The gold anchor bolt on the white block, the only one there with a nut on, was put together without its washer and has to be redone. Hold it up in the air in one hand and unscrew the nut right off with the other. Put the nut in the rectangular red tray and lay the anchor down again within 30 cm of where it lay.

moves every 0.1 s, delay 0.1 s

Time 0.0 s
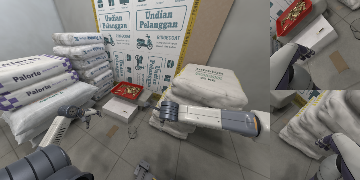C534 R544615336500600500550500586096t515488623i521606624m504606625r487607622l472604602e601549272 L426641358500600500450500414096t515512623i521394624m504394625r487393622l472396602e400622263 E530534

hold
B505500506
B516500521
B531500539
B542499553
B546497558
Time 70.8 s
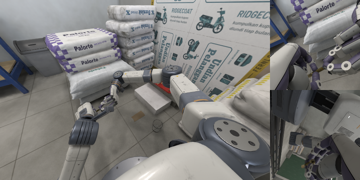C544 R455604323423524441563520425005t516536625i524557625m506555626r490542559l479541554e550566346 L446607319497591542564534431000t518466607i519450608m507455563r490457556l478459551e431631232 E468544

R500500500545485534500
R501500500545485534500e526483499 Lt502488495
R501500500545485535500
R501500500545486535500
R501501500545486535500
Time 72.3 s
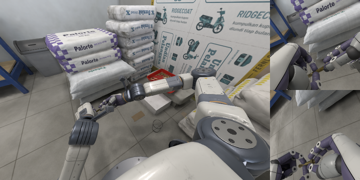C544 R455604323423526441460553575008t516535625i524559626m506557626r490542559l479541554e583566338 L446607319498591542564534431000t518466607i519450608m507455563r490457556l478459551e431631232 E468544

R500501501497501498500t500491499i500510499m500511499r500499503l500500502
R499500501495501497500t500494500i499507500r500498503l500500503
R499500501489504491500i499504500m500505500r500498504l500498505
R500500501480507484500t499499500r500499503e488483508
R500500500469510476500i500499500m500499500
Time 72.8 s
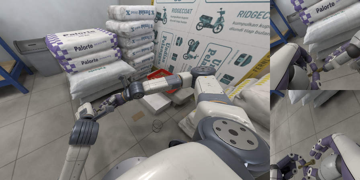C544 R455604323423525441471568567024t515527625i524567625m507567626r490540563l478539558e581562340 L446607319497591542564534431000t518466607i519450608m507455563r490457556l478459551e431631232 E468544

R500501500460513469500r500500502
R500500499456514466500r500500502l501500501
R500500499455514465500
R499499500456514466500
R499500500455514465500e465501508
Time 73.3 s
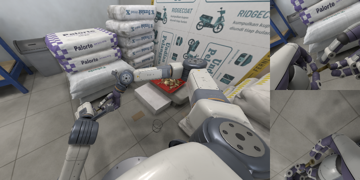C544 R455604324423525442529596503024t515527624i524566625m506566625r490540566l479539560e567557345 L446607319497591542564534431000t518466607i519450608m507455563r490457556l478459551e431631232 E468544

R500500500455514465500
R500500499455514465500
R500501499455515465500e470513503
R499500500455515466500
R499500500455515466500
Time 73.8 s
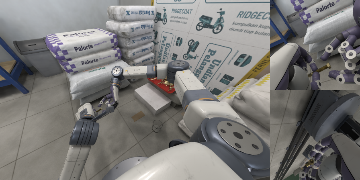C544 R455604323423526441563547438024t515527624i524566625m507566625r490540566l479539560e554561347 L446608319497591542564534431000t518466607i519450608m507455563r490457556l478459551e431631231 E468544

R500500500455515466500
R500501500455514466500e491521497
R500501500456515467500
R499501499456515466500
R501500499455515465500
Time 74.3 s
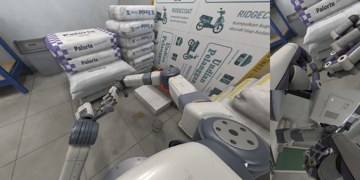C544 R455604323423526441544455423024t515527624i524566625m507566625r490540566l479539560e548570346 L446607319497591542564534431000t518466607i519450608m507455563r490457556l478459551e431631232 E468544

R500500500455515466500e524515494
R501500501455515466500
R500500500455515466500
R500500500455515466500e537500493
R500500500456515466500
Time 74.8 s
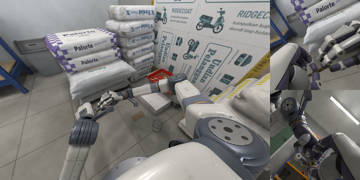C544 R455604323423525441479403486024t515527624i524566625m507566625r490540566l479539560e563578342 L446607319497591542564534431000t518466607i519450608m507455563r490457556l478459551e431631232 E468544

R501500500455515465500
R501500500455515465500e537488492
R501500499457515466500
R500499499465512472500
R501500499474509479500
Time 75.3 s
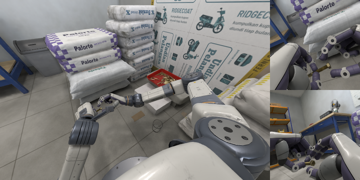C544 R455604323423525441438446557024t515527624i524566625m507566625r490540566l479539560e579573338 L446607319497591542564534431000t518466607i519450608m507455563r490457556l478459551e431631232 E468544

R500500500486505489500
hold
hold
R500500501500500500500t500505500i500495500m500495500
hold
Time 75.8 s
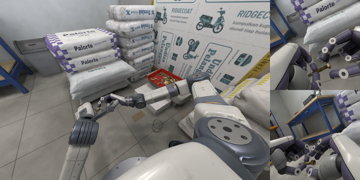C544 R455604323423525441437460566024t515527624i524566625m507566625r490540566l479539560e582572337 L446607319497591542564534431000t518466607i519450608m507455563r490457556l478459551e431631232 E468544

Rt500505500i500495500m500495500
Rt500504500i500495500m500495500
Rt500504500i500495500m500495500
Rt500504500i500495500m500495500
Ri500495500m500494500
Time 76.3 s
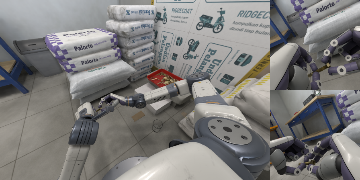C544 R455604323423525441436460566009t515534625i524558626m507558626r490540566l479539560e582572337 L446607319497591542564534431000t518466607i519450608m507455563r490457556l478459551e431631232 E468544

Rt500499500i500495500m500500499
Rt500502499i500496500m500498499
Rt500507498i499499499m499497498r500500499l500500499
Rt501508498m499496499r500500497l500500497
hold
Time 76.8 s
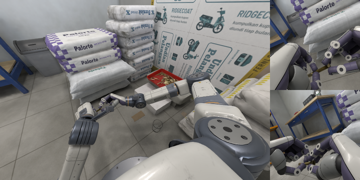C544 R455604323423525441436460566005t515535624i523554625m506557626r490540565l479539559e582572337 L446607319497591542564534431000t518466607i519450608m507455563r490457556l478459551e431631232 E468544

Rt500505499r500500497
Ri500498499r500501498l500501498
hold
hold
Rt500503499i500499500m500498499
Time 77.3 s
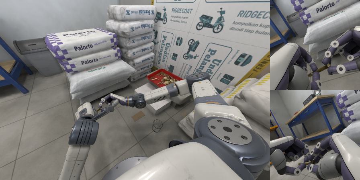C544 R455604323423525441436460566005t515535625i524554625m506557626r491541561l479540555e582572337 L446607319497591542564534431000t518466607i519450608m507455563r490457556l478459551e431631232 E468544

Rt500501500i500501500m500500501r500499501l500499501
Rt500498500i500503500m500502500
Rt500496500i500505500m500504500
Rt500491500i500510501m500510499r500500501l500500501
Ri500509500m500508499r500500502l500500502
Rt500496499i500506500
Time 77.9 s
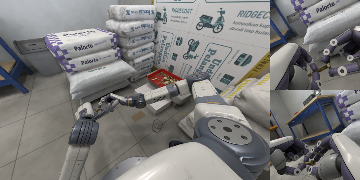C544 R455604323423525441436460566022t515528625i524564626m506566626r491540563l478539557e582572337 L446607319497591542564534431000t518466607i519450608m507455563r490457556l478459551e431631232 E468544

Rm500501500r500500502l500500502
Rt500501500
Rr499500502
hold
R499502499
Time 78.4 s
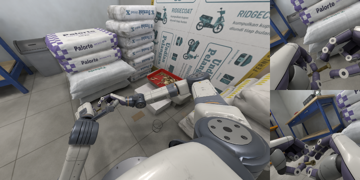C544 R455604323423525441436460566024t515527625i524566625m506567626r490540566l478539559e582572337 L446607319497591542564534431000t518466607i519450608m507455563r490457556l478459551e431631232 E468544

R498502499t500506500i500496500m500494500r500501500
hold
Rt500506500i500495500m500494500
Rt500505500i500495500m500494500
Rt500505500i500495500m500494500
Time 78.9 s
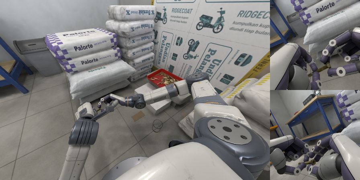C544 R455604323423525441436460566012t515533625i524561625m506560626r490540566l478539559e581573337 L446607319497591542564534431000t518466607i519450608m507455563r490457556l478459551e431631232 E468544

Rt500505500i500495500m500494500
Rt500500499i500495500m500499499
Ri500495500
Rt500504499i500499500m500497499
Rt500510498i499499499m500495499r500500499l501500499
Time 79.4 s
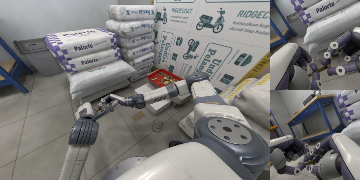C544 R454604323423525441436460566007t515534624i524555626m506557626r490540566l478539559e581573337 L446607319497591542564534431000t518466607i519450608m507455563r490457556l478459551e431631232 E468544

Rt500509498i499500499r500500497l501500497
Rt500507498i499499499
Ri499497499r500500497
Rr500501498l500501498
Rr500501498
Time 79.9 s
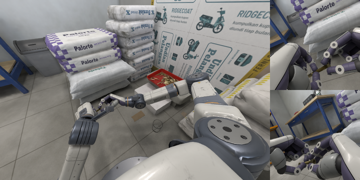C544 R455604323423525441436460566005t515536624i524556626m506556626r490540562l479540556e581573337 L446607319497591542564534431000t518466607i519450608m507455563r490457556l478459551e431631232 E468544

R500500500502500501500
R500500500510497507500
R500500500520494515500t501506499m500496498r500500499e488501505
R500500500531489524500
R500500500539487530500t501507498l500500499
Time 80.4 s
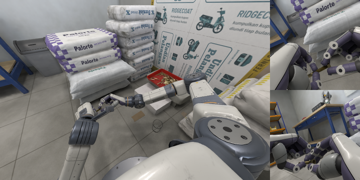C544 R454604323423525442442435549005t515536625i524556626m506556626r490541561l479540555e577574339 L446607319497591542564534431000t518466607i519450608m507455563r490457556l478459551e431631232 E468544

R500502500544485534500r500501499
R500501500544485535500e463509508
R500501500545484535500i499496499r500501499
R500500500545485535500
R500500500545485535500e464497507
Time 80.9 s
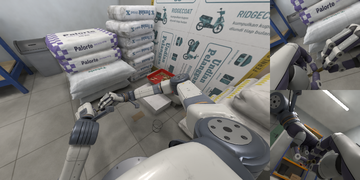C544 R455605323423525442490405472004t516536625i523556626m506556626r490542559l478540554e560578343 L446608319497591542564534431000t518466607i519450608m507455563r490457556l478459551e431631232 E468544

R500500500545485535500
R499499500545484534500
R500499500544485534500
R499499500544485534500e486479505
R500500500545485534500
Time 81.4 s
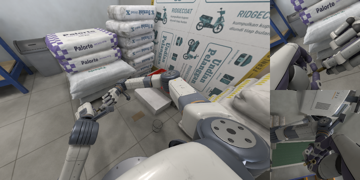C544 R454605323423524441548462421004t516536625i523556626m506555626r490542559l478540554e548572345 L446607319497591542564534431000t518466607i519450608m507455563r490457556l478459551e431631232 E468544

R499499500546485534500
R500500501546485535500
R500499501545485535500e515475503
R500499500545485534500
R500499500545485534500
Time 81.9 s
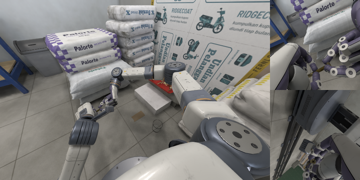C544 R454604324423525441563547438004t516536625i523556626m506555626r490542559l478540554e551563347 L446607319497591542564534431000t518466607i519450608m507455563r490457556l478459551e431631232 E468544

R500499500545485534500
R501500500545486534500
R501500500545486534500
R501500500545485535500e535499491
R501500501544485534500 Le500499500
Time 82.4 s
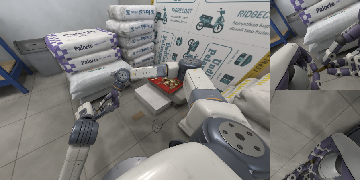C544 R454605324423525441517597519004t516536625i523556626m506556626r490542559l478540554e569558344 L446608319498591542564534431000t518466607i519450608m507455563r490457556l478459551e431631232 E468544

R501500501544486534500e532507489
R501502501543487533500
R502498500537488529500
R502500500528491522500
R501500501516495513500
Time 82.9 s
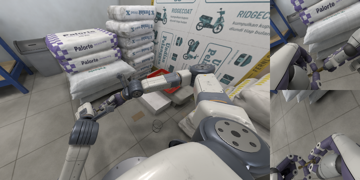C544 R455604323424525441464559572004t516537625i523556626m506556626r490542559l478540554e582564339 L446608319498591542564534431000t518466607i519450608m507455563r490457556l478459551e431631232 E468544

hold
R500500501
hold
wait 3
R500501501
Rt499507498m500497499
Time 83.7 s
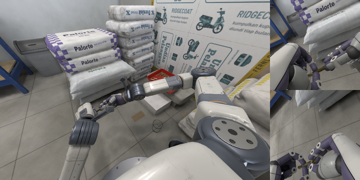C544 R455604324423525441460553575004t516537625i523556626m506556626r490542559l478540554e583565338 L446608319497591542564534431000t518466607i519450608m507455563r490457556l478459551e431631232 E468544

hold
hold
R500499501
R501499501
hold
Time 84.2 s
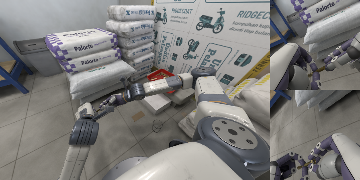C544 R455604324423525441460553575004t515537624i523556626m506556626r490542559l478540554e583565338 L446608319497591542564534431000t518466607i519450608m507455563r490457556l478459551e431631232 E468544

hold
hold
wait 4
R508497506
R516495513e514483495
R523495525
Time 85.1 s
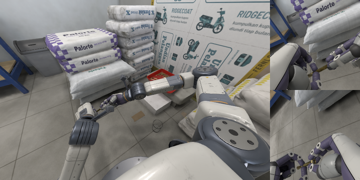C544 R457604325423525441460553574004t515537624i523556626m506556626r490542559l478540554e584564338 L446608319497591542564534431000t518466607i519450608m507455563r490457556l478459551e431631232 E468544

R525497534501500499500e522487489
R526499544503501496500
R525500548505502492500
R523502551507502488500
R522503552507503487500
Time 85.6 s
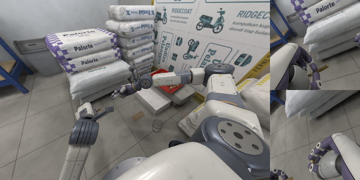C544 R471603347425536444467552579004t514537624i523556626m506556626r490542559l478540554e593557333 L446607319497591542564534431000t518466607i519450608m507455563r490457556l478459551e431631232 E468544

R521504552507503486500
R520504552508503486500
R519504551508503486500e490492507
R519505551508503486500e490491507
R520505552508503486500e487492508
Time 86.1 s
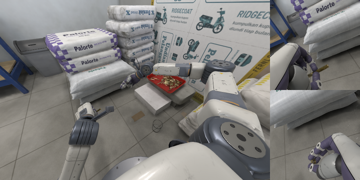C544 R481606373434559454483548586004t514537624i523556626m506556626r490542559l478540554e590554335 L446607319497591542564534431000t518466607i519450608m507455563r490457556l478459551e431631232 E468544

R520504552508503486500e484494509
R520504552508503487500e483494509
R519504552508503487500
R519506552508503486500
R519505552508503486500
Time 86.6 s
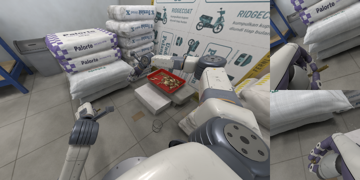C544 R492609400448578465497539592004t514537624i523556626m506556626r490542559l478540554e581551340 L446607319497591542564534431000t518466607i519450608m507455563r490457556l478459551e431631232 E468544

R520505551509503486500
R522506550509503486500
R527507547509503486500
R533508542508503486500
R541508534508504486500
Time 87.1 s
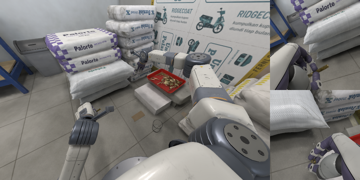C544 R505613424467592479508525596004t514537624i523556626m506556626r490542559l478540554e569551344 L446607319497591542564534431000t518466607i519450608m507455563r490457556l478459551e431631232 E468544

R546509525508503486500
R551509515509503486500
R553509507509503487500e524494492
R554509502508503487500
R554509501507503487500
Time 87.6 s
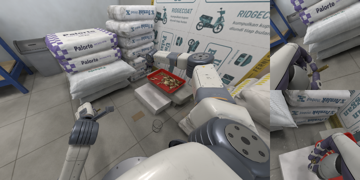C544 R531617432488599493518509598004t514537624i523556626m506556626r490542559l478540554e577550342 L446607319497591542564534431000t518466607i519450608m507455563r490457556l478459551e431631232 E468544

R554509500506502489500
R556509500505502492500
R557509501
R556510501
R555512501
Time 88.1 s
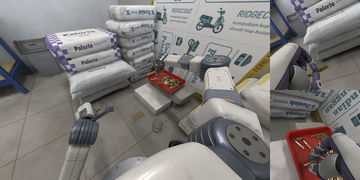C544 R559622432500600500521500598004t514537624i523556626m506556626r490542559l478540554e589552335 L446607319498591542564534431000t518466607i519450608m507455563r490457556l478459551e431631232 E468544

R554517501500500499500
R549526501
R541535501
R526539501
R513538500
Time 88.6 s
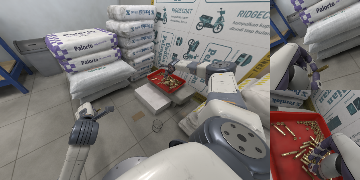C544 R581635432500600500521500598004t514537624i523556626m506556626r490542559l478540554e593557333 L446607319497591542564534431000t518466607i519450608m507455563r490457556l478459551e431631232 E468544

R504531500
R501522500
R499512500
hold
hold
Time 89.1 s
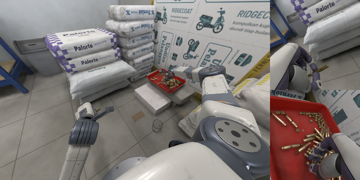C544 R582645432500600500521500598004t514537624i523556626m506556626r490542559l478540554e590562334 L446607319497591542564534431000t518466607i519450608m507455563r490457556l478459551e431631232 E468544

hold
R500500500
R500502498
R500503496
R500504495
R499504495e502497499
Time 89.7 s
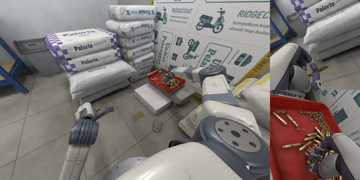C544 R582646431500600500521500598004t514537624i523556626m506556626r490542559l478540554e591562334 L446607319497591542564534431000t518466607i519450608m507455563r490457556l478459551e431631232 E468544

R499504495e501496500
R499504496
R499505496
R499506496
R499505496
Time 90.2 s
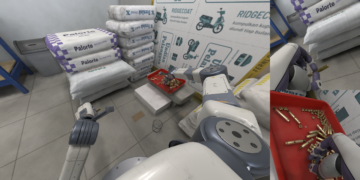C544 R581649429500600500521500598004t514537624i523556626m506556626r490542559l478540554e592561334 L446607319497591542564534431000t518466607i519450608m507455563r490457556l478459551e431631232 E468544

R500505497
R500506498
R500506498
R499506498
R499506499
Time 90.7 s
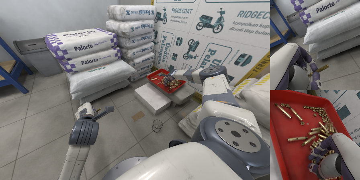C544 R581651428500600500521500598004t514537624i523556626m506556626r490542559l478540554e592562334 L446607319497591542564534431000t518466607i519450608m507455563r490457556l478459551e431631232 E468544

R500506500
R500506500
R500506500
R500506500
R500504500
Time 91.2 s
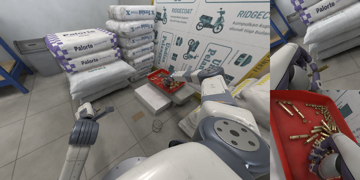C544 R581655428500600500521500598004t514537624i523556626m506556626r490542559l478540554e590564334 L446607319497591542564534431000t518466607i519450608m507455563r490457556l478459551e431631232 E468544

R500503500
R500503500
R500500500
hold
hold
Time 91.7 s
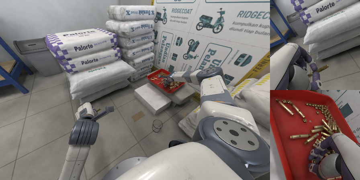C544 R581655428501600500521500598004t514537625i523555626m506556626r490542559l478540554e590564334 L446607319497591542564534431000t518466607i519450608m507455563r490457556l478459551e431631232 E468544

hold
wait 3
Rt501507498i500498499m500496498
Rt501506498i500499499m500497498
Rt501500499i500503499m500502499r500500502l500500502
Rt500495500i500506500m500506500r500498506
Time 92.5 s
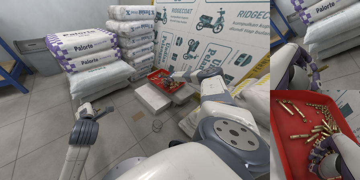C544 R581655428500600500521500598005t515537624i524557625m506557626r490542560l478540554e590564334 L446607319497591542564534431000t518466607i519450608m507455563r490457556l478459551e431631232 E468544

Rt500494500i500506500m500506500l501498504
Ri500506501m500506500
Ri500504500r500500502l501499503
Rm500503500
hold
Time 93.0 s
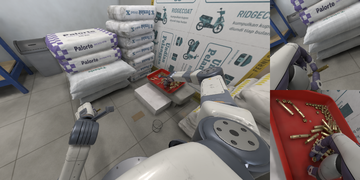C544 R581655428500600500521500598018t515531624i524564625m506564625r490540566l479539559e590564334 L446607319497591542564534431000t518466607i519450608m507455563r490457556l478459551e431631232 E468544

Rm501501500l500500501
Ri499499500
hold
Rm500499499
Ri500499500
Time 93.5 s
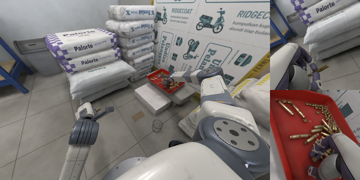C544 R581655428500600500521500598019t515531624i523564625m507565625r490540566l479539560e590564334 L446607319497591542564534431000t518466607i519450608m507455563r490457556l478459551e431631232 E468544

Ri500499500m500498500
Rt500496500i500503500m500503500
hold
Rt500497500i500504500m500504500
hold
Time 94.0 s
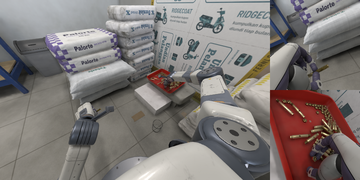C544 R581655428500600500521500598024t515527624i523567625m507567625r490540566l479539560e590564334 L446607319497591542564534431000t518466607i519450608m507455563r490457556l478459551e431631232 E468544

Rm500502501
hold
Ri500499500
hold
hold
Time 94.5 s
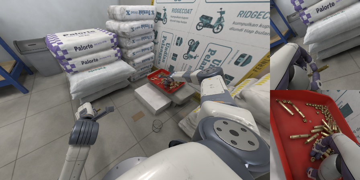C544 R581655428500600500521500598025t515527624i523568625m507568625r490540566l479539560e590564334 L446607319497591542564534431000t518466607i519450608m507455563r490457556l478459551e431631232 E468544

Rm499500500
R500497500 L499500500
R500488500 L497501498t500488494
R500476501m500499500 L494502496499500500500
R501463505 L491503493498501500500
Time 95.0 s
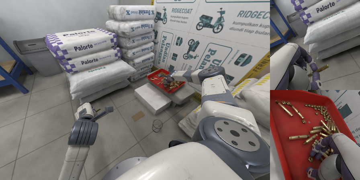C544 R581650428500600500521500598025t515527624i523567625m506568625r490540566l479539560e592562333 L445608318497591542564534431000t518466607i519450608m507455563r490457556l478459551e430631231 E468544

R497456509 L489504492497501500500
R486454513 L487504491497501500500
R472460514 L487504491497501500500
R458469512 L486505490496501500500
R449478510 L486505490496501500500
